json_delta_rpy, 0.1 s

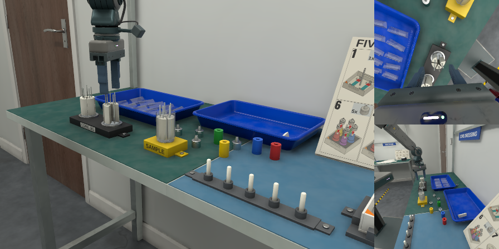R 515 139 125, 0 0 -100, -71 -70 0, 62. Base. Camera 210 -678 304, 53 79 -31, 83 -55 2

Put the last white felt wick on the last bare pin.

{"arm": {"position": {"x": -0.1, "y": 0.1, "z": -11.0}}}
